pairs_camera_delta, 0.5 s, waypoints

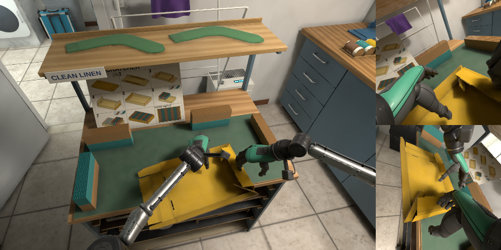R 235 171 798, 2 66 75, -93 -26 26, 61, tips 15 9 125, 20 84 125, 4 85 126, -12 85 122, -28 87 109. L 77 112 861, 25 50 83, -3 86 -51, 96, tips 15 12 123, 21 -105 124, 4 -106 125, -12 -107 122, -28 -104 103. Base. Camera 1643, 1 -67 -74

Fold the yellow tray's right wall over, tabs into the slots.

R: position x=+14 y=+16 z=-10 rotation rx=+3.8 ry=+4.7 rz=+24.8 thumb thumb_x=+0 thumb_y=+0 thumb_z=+0 index index_x=+0 index_y=+0 index_z=+0 middle middle_x=+0 middle_y=-1 middle_z=+0 ring ring_x=+0 ring_y=+0 ring_z=+0 little little_x=+0 little_y=-1 little_z=+1 | L: position x=+0 y=+27 z=+33 rotation rx=+0.2 ry=-0.9 rz=-1.1 thumb thumb_x=+0 thumb_y=+0 thumb_z=+0 index index_x=+0 index_y=-1 index_z=+0 middle middle_x=+0 middle_y=+0 middle_z=+0 little little_x=+0 little_y=-1 little_z=-1 | base forward=+0 left=+0 turn_left=+0.0
